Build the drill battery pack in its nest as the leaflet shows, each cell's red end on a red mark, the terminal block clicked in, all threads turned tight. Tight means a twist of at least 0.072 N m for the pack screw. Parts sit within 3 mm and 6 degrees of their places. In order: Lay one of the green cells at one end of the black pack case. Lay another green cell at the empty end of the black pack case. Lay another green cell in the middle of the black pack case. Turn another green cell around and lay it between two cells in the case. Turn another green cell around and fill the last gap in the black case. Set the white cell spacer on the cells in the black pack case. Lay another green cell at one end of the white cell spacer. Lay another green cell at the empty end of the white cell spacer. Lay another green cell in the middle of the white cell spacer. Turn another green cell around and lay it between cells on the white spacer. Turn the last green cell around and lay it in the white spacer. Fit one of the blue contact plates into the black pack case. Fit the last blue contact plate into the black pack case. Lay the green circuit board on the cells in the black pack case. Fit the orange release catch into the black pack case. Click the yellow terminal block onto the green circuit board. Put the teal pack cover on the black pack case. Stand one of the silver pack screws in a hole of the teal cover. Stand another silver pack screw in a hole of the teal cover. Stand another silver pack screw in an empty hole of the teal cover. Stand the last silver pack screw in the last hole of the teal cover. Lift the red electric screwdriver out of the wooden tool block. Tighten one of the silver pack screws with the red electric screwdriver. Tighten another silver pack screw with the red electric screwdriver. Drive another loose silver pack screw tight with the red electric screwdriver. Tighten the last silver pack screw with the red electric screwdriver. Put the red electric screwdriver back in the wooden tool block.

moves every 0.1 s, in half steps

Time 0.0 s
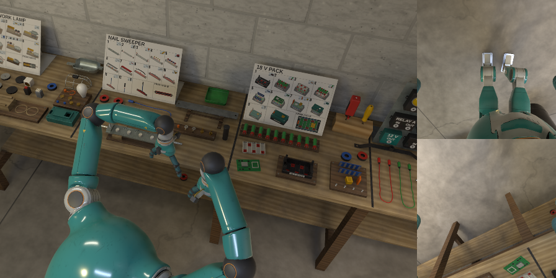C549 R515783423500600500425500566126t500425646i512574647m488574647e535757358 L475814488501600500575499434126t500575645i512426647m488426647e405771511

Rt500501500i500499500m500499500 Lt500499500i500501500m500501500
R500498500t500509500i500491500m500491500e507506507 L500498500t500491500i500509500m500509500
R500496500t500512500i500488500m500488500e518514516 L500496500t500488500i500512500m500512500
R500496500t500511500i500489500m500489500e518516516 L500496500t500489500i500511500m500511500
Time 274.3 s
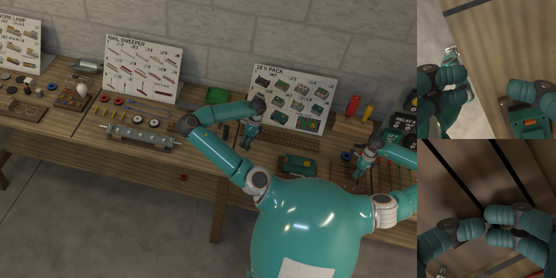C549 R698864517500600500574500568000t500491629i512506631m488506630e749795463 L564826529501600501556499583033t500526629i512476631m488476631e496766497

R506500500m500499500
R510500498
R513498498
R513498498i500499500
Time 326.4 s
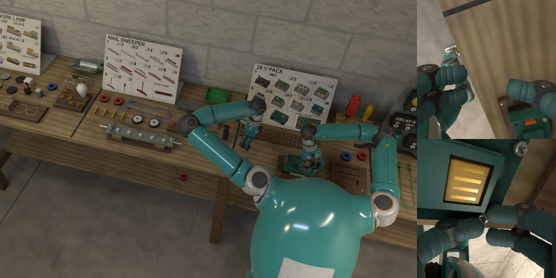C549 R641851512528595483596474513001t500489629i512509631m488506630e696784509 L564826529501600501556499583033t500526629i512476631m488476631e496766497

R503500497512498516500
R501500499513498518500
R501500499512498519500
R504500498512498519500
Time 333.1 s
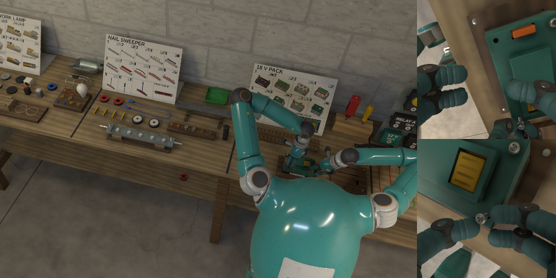C549 R642852512465589529593530520009t500485629i512512630m488509629e735794485 L616842514501600501556499583033t500526629i512476631m488476631e546758527

R500500500
hold
Ri500501500m500503501
hold
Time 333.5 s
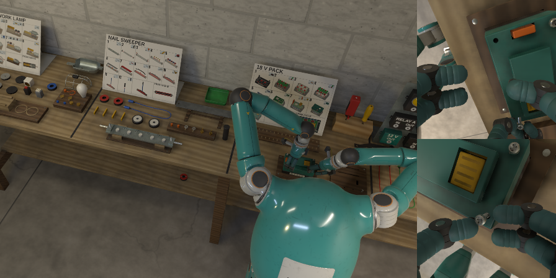C549 R642852512465589529593530520012t500484629i512514630m488512629e736794485 L616842514501600501556499583033t500526629i512476631m488476631e546758527

Rm500503501
hold
hold
R500500500497500494500 L483502506
R500498500491500489500 L469502513
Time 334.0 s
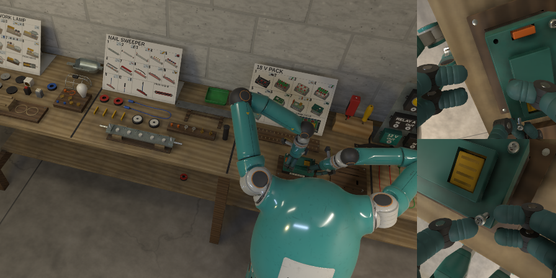C549 R642852512467590529594528520013t500484629i512514630m488514630e735794486 L614842515501600501556499583033t500526629i512476631m488476631e545758527

R499498501488500486500 L461500516
R500498500488498484500 L462500514
R501498499485498481500 L478500507
R500498500484498479500e463474531 L493500502
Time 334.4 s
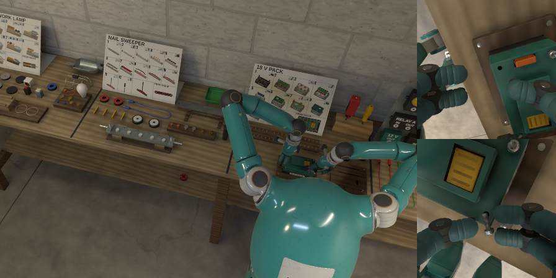C549 R642852512478596519596519518013t500484629i512514630m488514630e729790492 L607842518501600501556499583033t500526629i512476631m488476631e537759525

R500498500484496479500
R500496500485496481500
R500496500485498481500
R500498500487498482500
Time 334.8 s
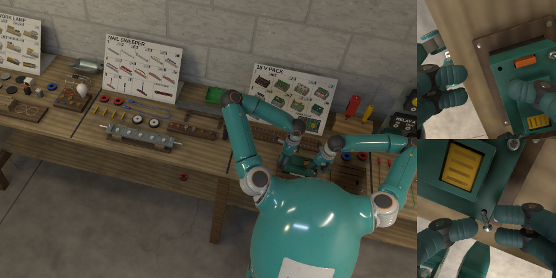C549 R643851512492599507598507519013t500484629i512514630m488514630e721786497 L607842518501600501556499583033t500526629i512476631m488476631e537759526

R500498500489498485500
R500498500491500486500
hold
hold
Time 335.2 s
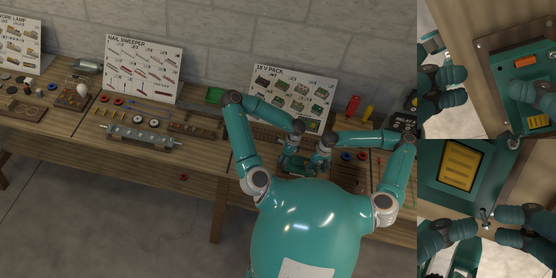C549 R643851512501600501598499519013t500484629i512514630m488514630e715785501 L607842518501600501556499583033t500526629i512476631m488476631e537759525

R501500499500504500500
R500500497500510500500
R500500497500516500500
R498500496500516500500
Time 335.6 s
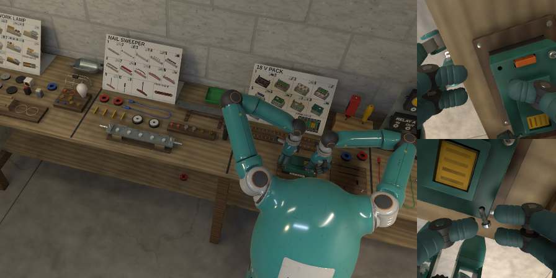C549 R643851511501600501599499514013t500484629i512514630m488514630e715785501 L607842518501600501556499583033t500526629i512476631m488476631e537759525

R500500494500516500500
R500500494500518500500
R501500496500518500500
R500500497500516500500
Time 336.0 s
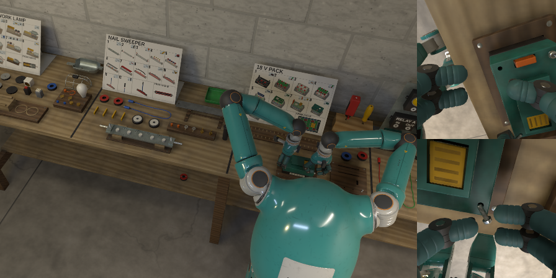C549 R643851510501600500600499499013t500484629i512514630m488514630e716785501 L607842518501600501556499583033t500526629i512476631m488476631e537759525

R498500496500516500500
R500500494500516500500
R500500494500516500500
R500500494500516500500
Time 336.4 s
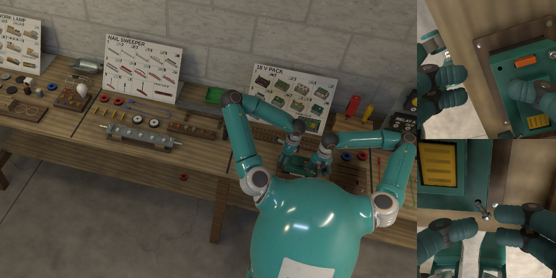C549 R643851509501600500599499489013t500484629i512514630m488514630e715784501 L607842518501600501556499583033t500526629i512476631m488476631e537759525

R500500494500516500500
R500500497500514500500
hold
R500500500
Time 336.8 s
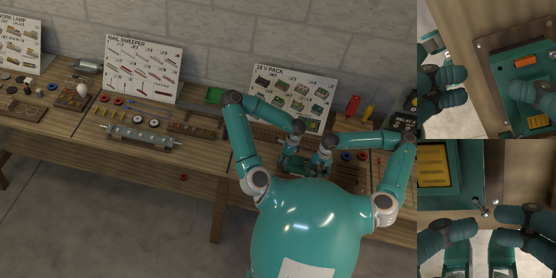C549 R643851508501600500598499478013t500484629i512514630m488514630e715784501 L607842518501600501556499583033t500526629i512476631m488476631e537759525

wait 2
R500502500
R500504500
R500506500
R500508500
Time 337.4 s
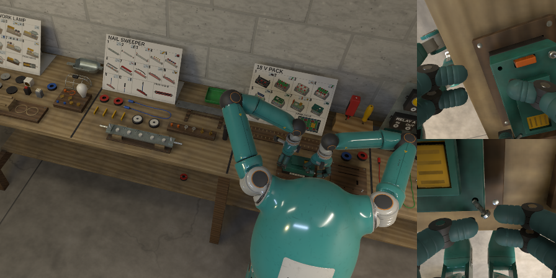C549 R643852508501600500598499478013t500484629i512514630m488514630e715785501 L607842518501600501556499583033t500526629i512476631m488476631e537759525

R500508500
R500508500
hold
hold
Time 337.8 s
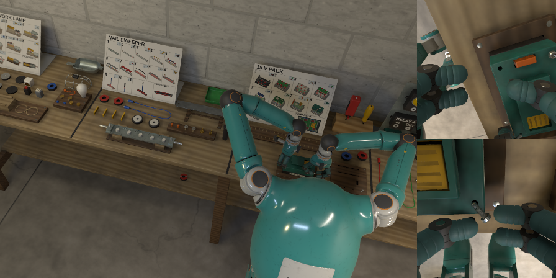C549 R643853508501600500598499478013t500484629i512514630m488514630e715786501 L607842518501600501556499583033t500526629i512476631m488476631e537759525

hold
R500502500
hold
hold
Rt500505500i500496500m500496500
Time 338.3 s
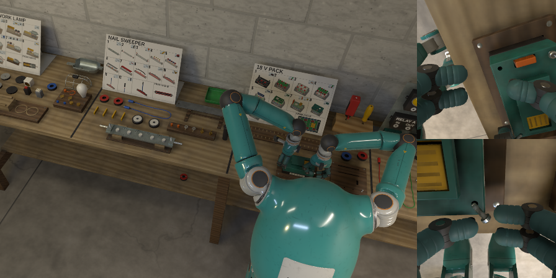C549 R643853508501600500598499478013t500484629i512514630m488514630e715786501 L607842518501600501556499583033t500526629i512476631m488476631e537759525

Ri500495500
Rt500505500m500496500
Rt500504500i500495500m500495500
Rt500503500i500495500
